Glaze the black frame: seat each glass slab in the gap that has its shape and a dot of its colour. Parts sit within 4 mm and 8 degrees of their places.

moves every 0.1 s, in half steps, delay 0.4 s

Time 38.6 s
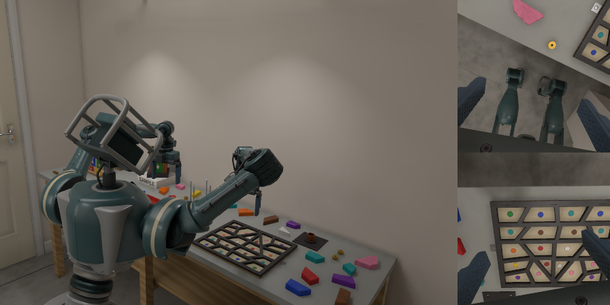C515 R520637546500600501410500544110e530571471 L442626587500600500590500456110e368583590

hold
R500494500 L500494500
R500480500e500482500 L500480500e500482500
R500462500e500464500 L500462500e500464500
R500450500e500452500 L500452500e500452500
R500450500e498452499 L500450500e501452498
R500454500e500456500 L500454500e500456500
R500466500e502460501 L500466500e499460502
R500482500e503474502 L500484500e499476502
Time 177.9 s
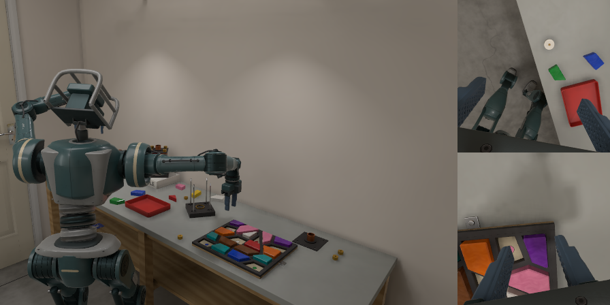C515 R513671631500600500551500586050e495597561 L325602686500600500593500537110e272569637

R463500641502482497500e471540637
R456508635502484497500e458528627
R450516624502484497500e448522623
R454532603499486497500
R461540579502490497500
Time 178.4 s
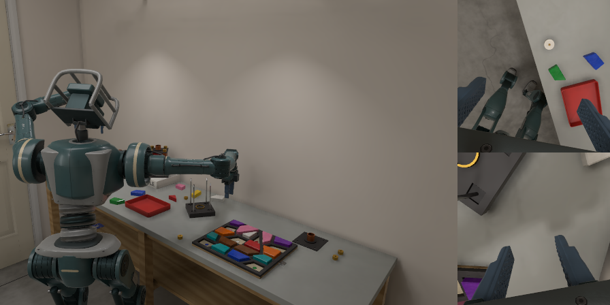C515 R509671669499600500538501593050e497612595 L325602686500600500593500537110e272569637

R476542551502494497500
R489534526501496498500
R497520512
R500508504
hold
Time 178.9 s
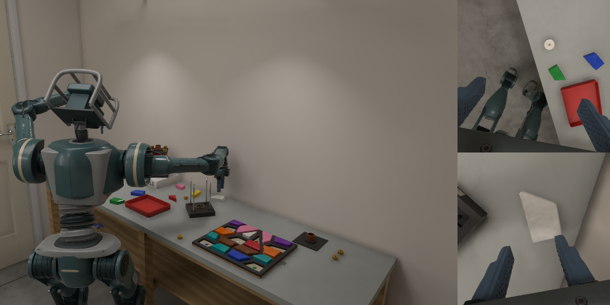C515 R498676696499600499526501596050e484618624 L325602686500600500593500537110e272569637

R501500498
hold
hold
R500504500500500500511
R500510500
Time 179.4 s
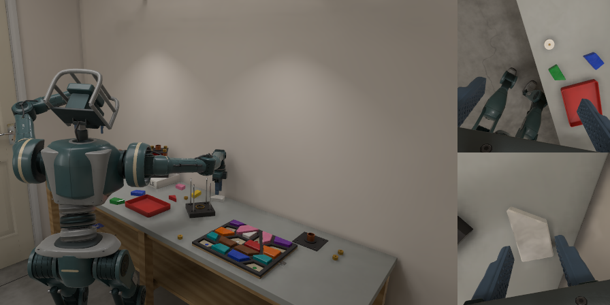C515 R495683702500600500524500597050e481620628 L325602686500600500593500537110e272569637

R499518497
R499524497500502500500
R501528498
R500528500
R500522500
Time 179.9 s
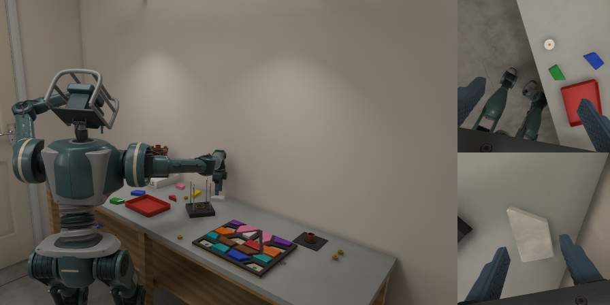C515 R495684701500600500524500597061e481621628 L325602686500600500593500537110e272569637

R499514502
R499506502
hold
hold
hold
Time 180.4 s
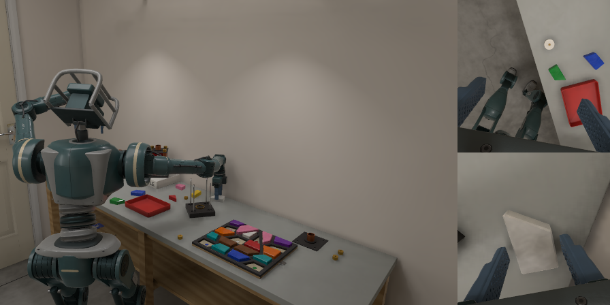C515 R495690701500600500525500597061e480623628 L325602686500600500593500537110e272569637

R500500500500500500460
R500500500500500500460
R500500500500500500460
R500500500500500500460
R500500500500500500490
R500500500500500500490
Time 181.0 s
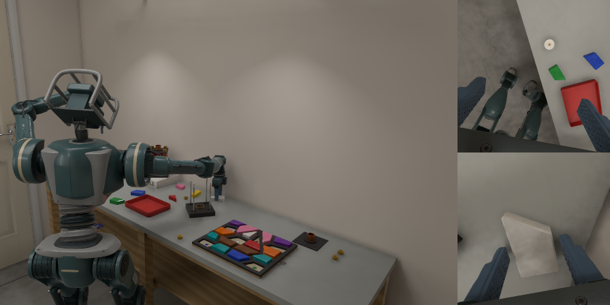C515 R495691701500600500525500597057e480623629 L325602686500600500593500537110e272569637

R502494497500500500490
R503484490
R511468474500502500500
R520454451500506500500
R533446422500510500500
R542446397501512503500
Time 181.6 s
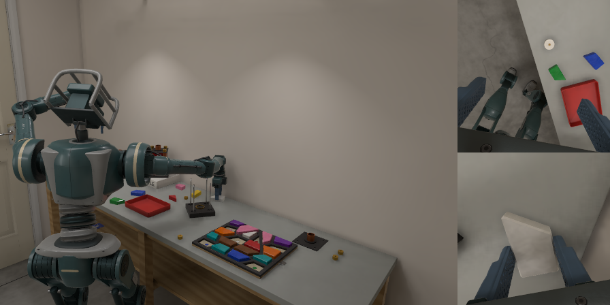C515 R495690701500600500525500597046e480623628 L325602686500600500593500537110e272569637

R545458380499512502500
R545474373499514502500
R543490372499514502500
R541496371499514502500
R536500367499514502500
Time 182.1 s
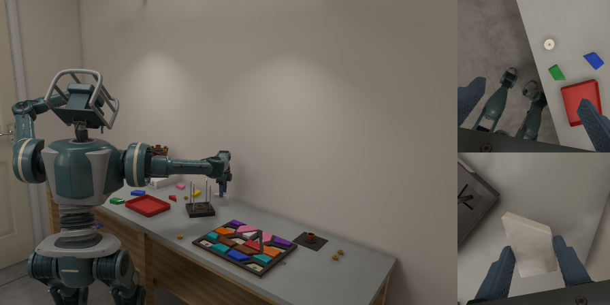C515 R502679686500600501531499595046e492617611 L325602686500600500593500537110e272569637

R533500368499514502500
R529498368499514502500e487452394
R526498368499514502500
R523498369500514500500
R520498367500514500500
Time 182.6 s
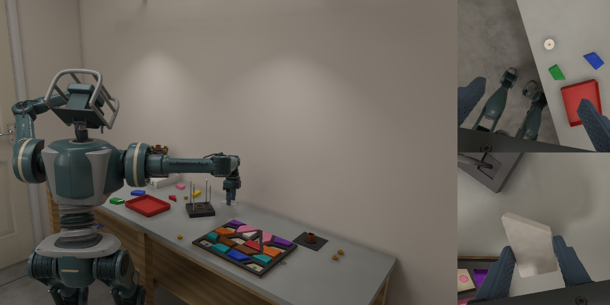C515 R514676649500600501543499590046e499605580 L325602686500600500593500537110e272569637

R516498369499514502500e459464414
R512498372499514502500e454470418
R508504383500512500500e455478428
R506510398500512500500e462486444
R503522422e473496463
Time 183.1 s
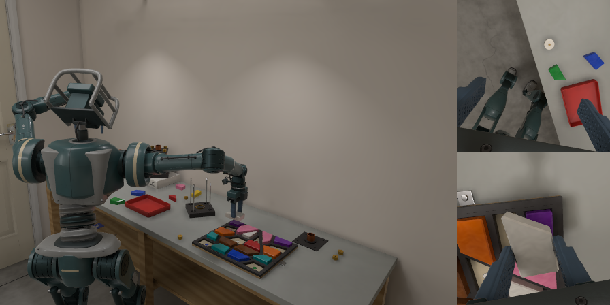C515 R520675614500600501554499584046e492592553 L325602686500600500593500537110e272569637

R503532448498506499500e488504481
R501534472
R500526488
R501516498
R500506500
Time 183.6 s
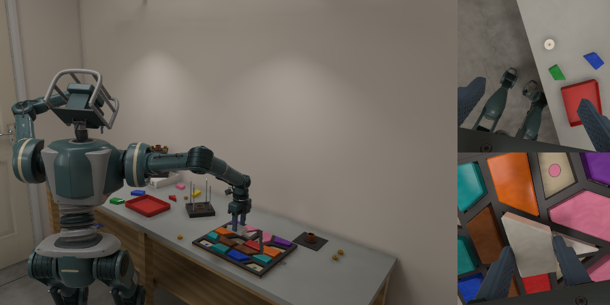C515 R522679588500600501561500579046e482587536 L325602686500600500593500537110e272569637

hold
hold
R499502502
R499506502
R500514500
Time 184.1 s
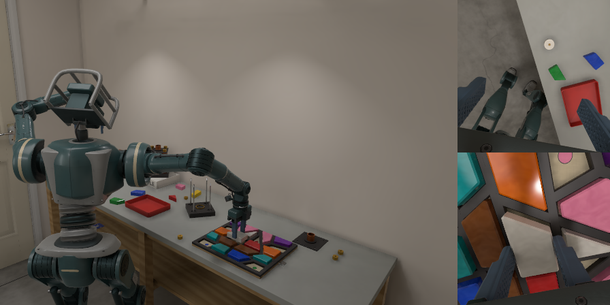C515 R522684586501600500562500578046e482589536 L325602686500600500593500537110e272569637

R500518500
R500516500
R502512501
R500506500
hold
hold
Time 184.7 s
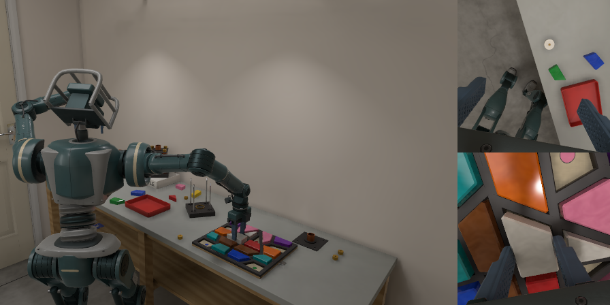C515 R522686586501600500562500578046e483589537 L325602686500600500593500537110e272569637

R498504499501500503510
R500504500501500503504
hold
R500498500
hold
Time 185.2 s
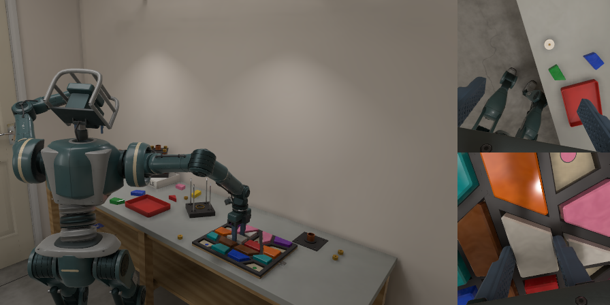C515 R522688586501600500562499578046e484590538 L325602686500600500593500537110e272569637

hold
R500494500
R500484500
R501468503500502500500
R501448510
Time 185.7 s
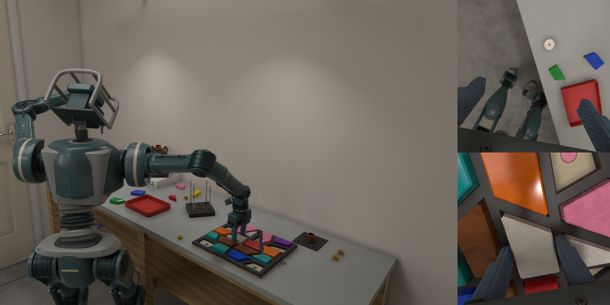C515 R522688586500600500562500578050e484590538 L325602686500600500593500537110e272569637

R501432529500506500500e492484498
R503424556500514500500e503486511
R504424586500522500500e520490536
R503432614498528499500e536496560
R495448631498532499500e545508576
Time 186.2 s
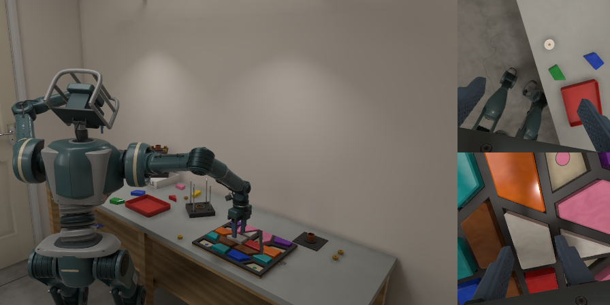C515 R522683586500600500563500578050e482588537 L325602686500600500593500537110e272569637

R490466639498534499500e547522587
R483482639500534500500
R474494639500534500500
R466500636501534498500
R459502637501536498500
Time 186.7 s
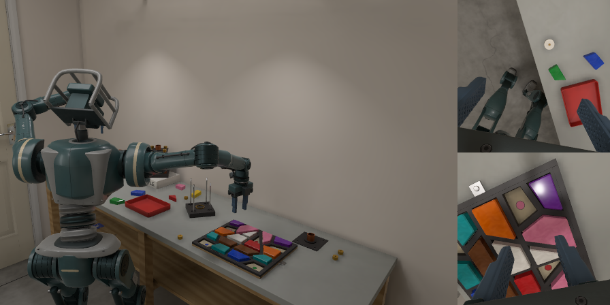C515 R522663611500600500578500563050e488586547 L325602686500600500593500537110e272569637

R452502632501536498500
R444502630501534498500
R435500629501534498500
R427498624501534498500e476568624
R420500620501534498500e464550621
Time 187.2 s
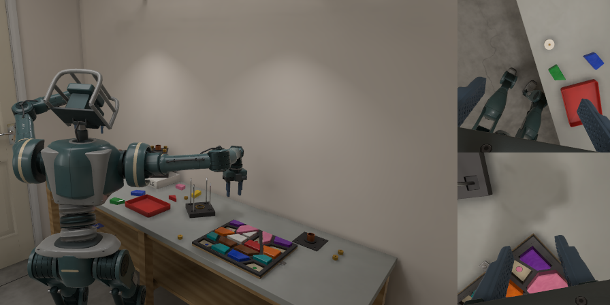C515 R515661647500600500593500536050e498598574 L325602686500600500593500537110e272569637

R413500616501534498500
R407510610501534498500
R403524605501534498500
R401542597501534498500
R403556586501532498500
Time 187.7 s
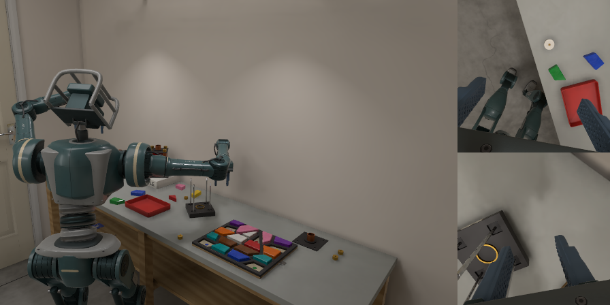C515 R498662679500600500600500505050e494617605 L325602686500600500593500537110e272569637

R414564572503526499500
R433566553503520499500
R457558532502512501500
R478540517502506501500
R493522508
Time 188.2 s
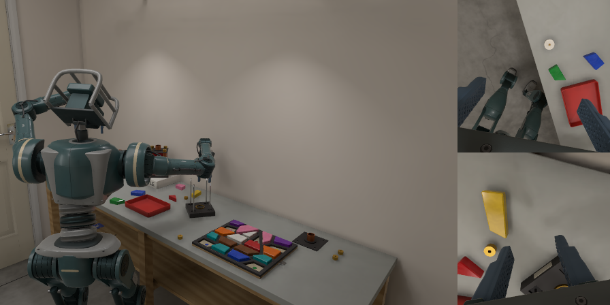C515 R473670705500600499597500474050e477624632 L325602686500600500593500537110e272569637

R496510502
R500504500500500500500
hold
hold
hold
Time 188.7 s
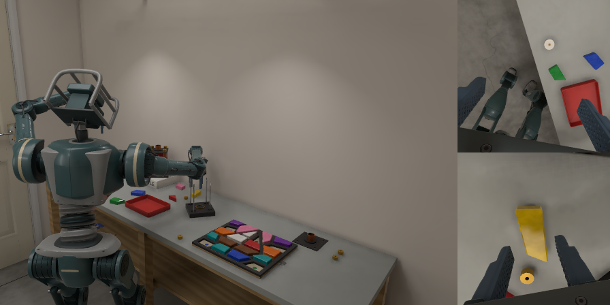C515 R462682714500600500593500464050e468629639 L325602686500600500593500537110e272569637

R501506498500502500496
R501516498
R501528498500502500500
R501534498
R501532498
R500524500
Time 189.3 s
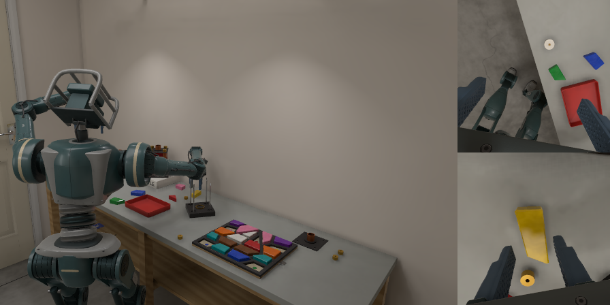C515 R462684714500600500593500463046e467629639 L325602686500600500593500537110e272569637

hold
hold
hold
R500500500500500500460
R500500500500500500460
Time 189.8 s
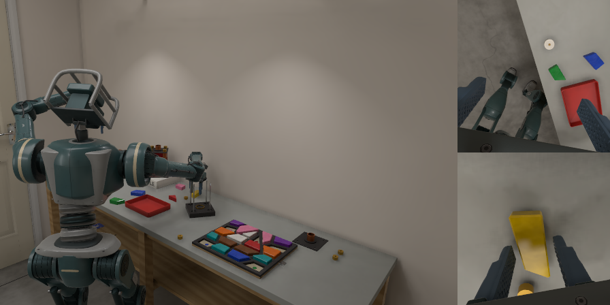C515 R462691713500600500593500463046e466632639 L325602686500600500593500537110e272569637

R500500500500500500460
R500500500500500500463
hold
hold
R500498500
R500490500
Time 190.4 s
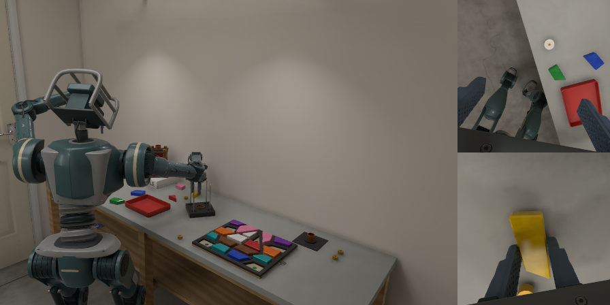C515 R462691713500600500593500463031e466632639 L325602686500600500593500537110e272569637

R502476497500502500500
R513456487500506500500
R529438471500512500500
R552430450500520500500
R571430429500526500500
R589440416499532502500
R599452410499536502500
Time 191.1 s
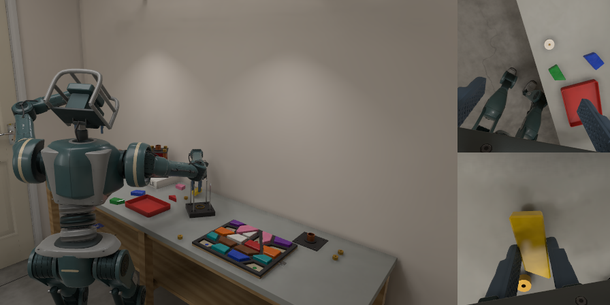C515 R463686712500600500592500461031e469631637 L325602686500600500593500537110e272569637

R604472409497536501500
R606488410497536501500
R606498410500536500500
R606498410500538500500
R606498410500538500500
